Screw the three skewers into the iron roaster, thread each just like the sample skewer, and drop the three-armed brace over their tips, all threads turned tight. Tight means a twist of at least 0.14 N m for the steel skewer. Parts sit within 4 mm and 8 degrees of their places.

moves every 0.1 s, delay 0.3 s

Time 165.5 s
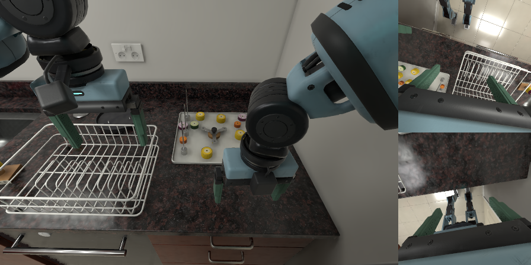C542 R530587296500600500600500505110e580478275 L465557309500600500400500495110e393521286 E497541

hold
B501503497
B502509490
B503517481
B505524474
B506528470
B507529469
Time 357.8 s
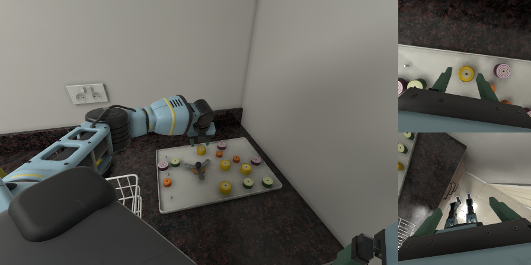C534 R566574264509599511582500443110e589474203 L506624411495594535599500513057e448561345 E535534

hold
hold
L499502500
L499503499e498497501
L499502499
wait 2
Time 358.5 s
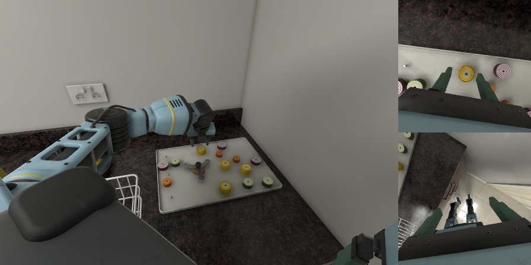C534 R566574264509599511582500443110e589474203 L506625410495593535599500513057e447560345 E535534

L501502500
L504512499
L506522499
L505524499
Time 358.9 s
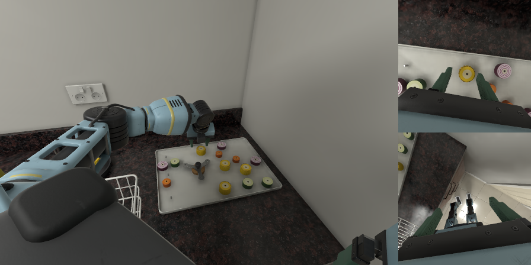C534 R565574264509599512582500443110e589474203 L506625410495593535599500513057e447560345 E535534

L502518500
L500510500
hold
hold
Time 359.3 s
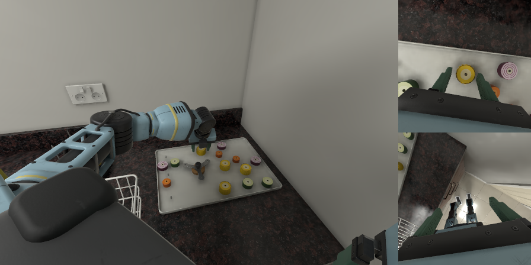C534 R565574264509599511582500443110e589474202 L508634410495594535599500513057e450564344 E535534

hold
hold
L500500500500500500460
L500500500500500500460
L500500500500500500460
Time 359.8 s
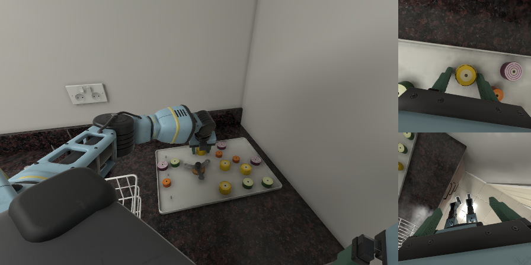C534 R565574264509599511582500443110e589474203 L508635410495593535599500513057e451565344 E535534

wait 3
L500500499500500500460
L500501499500500500490
L499492500500500500490
L497477500500500500490
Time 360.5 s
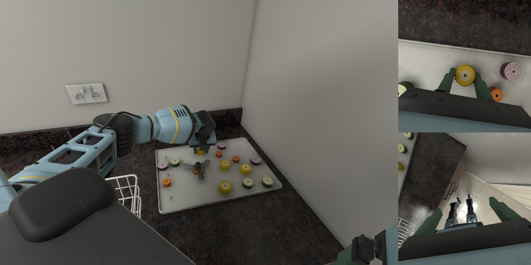C534 R565574264509599511582500443110e589474203 L508635409495593535599500513042e450565344 E535534

L488467496
L473466489
L460472485500500500500
L453479483
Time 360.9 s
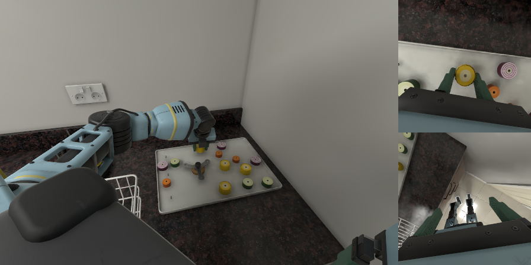C534 R565574264509599511582500443110e589474202 L505626409496593535599500513042e446561344 E535534

L450484481e448487485
L450485481
L450485481
L449485481
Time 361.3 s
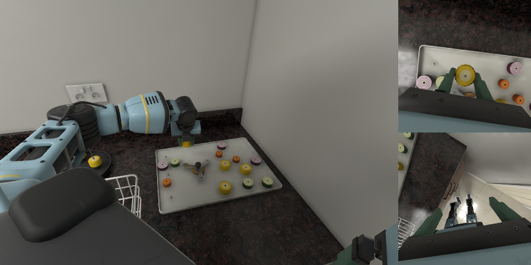C534 R565574264509599511582500443110e589474203 L486616402496593536599500513042e424555340 E535534

L449484481
L450485481
L451485481
L451485481500500500500
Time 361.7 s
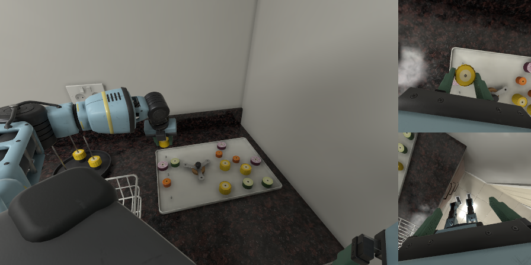C534 R565574264509599511582500443110e589474203 L464610394496593536599500513042e403552329 E535534

L450485481
L450485481
L450485482
L451485482e477500460
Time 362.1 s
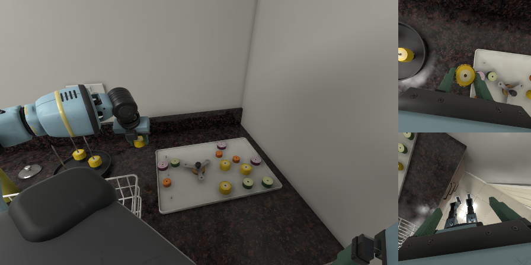C534 R565574264509599511582500443110e589474203 L442603385496593536599499513042e387549313 E535534

L451485482e479502458
L451485481e483501460
L450485481e486500461
L450483482e489501462
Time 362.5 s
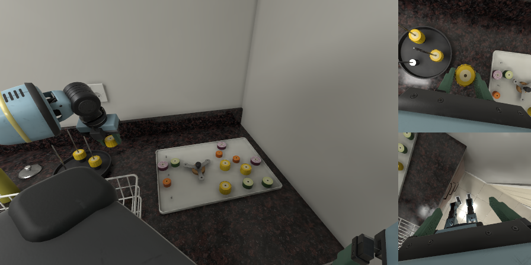C534 R565574264508599511582500443110e589474203 L418596376496593536599499513042e376549295 E535534

L451485482500500501500e492501465
L451485482e494502467
R500499500501500500500 L454487483e495502471
L459492485e497501477
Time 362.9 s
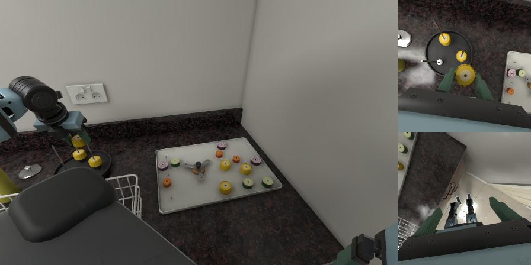C534 R565574264508599511582500443110e589474203 L398589369496593536599500513042e371549278 E535534

L470500489
L485510494
L495512499
hold
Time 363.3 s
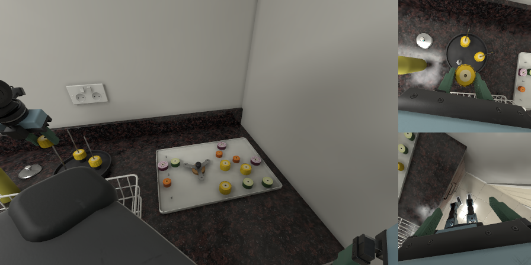C534 R566574264508599512582500443110e589474203 L381586363496593536599500513042e370550268 E535534

L499501500
hold
hold
hold
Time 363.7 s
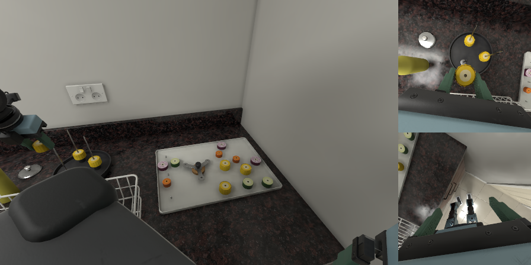C534 R565574264508599512582500443110e589474202 L379590362496593536599500513042e369550267 E535534

hold
hold
L501498500
L501497501
L501497501
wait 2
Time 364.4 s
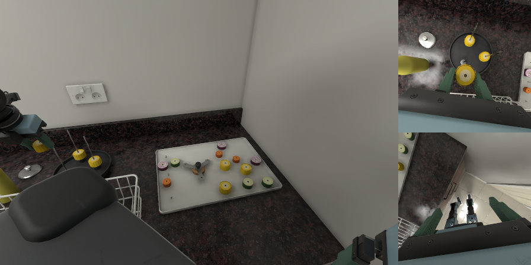C534 R565574264508599512582500443110e589474202 L380589362496593536599500513042e369550267 E535534

hold
L498501511
L497503520
L498506520
L498508513
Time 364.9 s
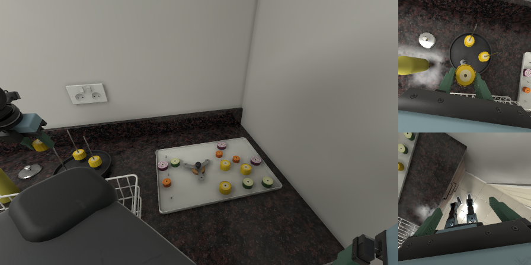C534 R565574264508599512582500443110e589474202 L379589363496593536599500513042e370549269 E535534

L498511506
L500514501
L500526500e500507498
L500538500e500509498
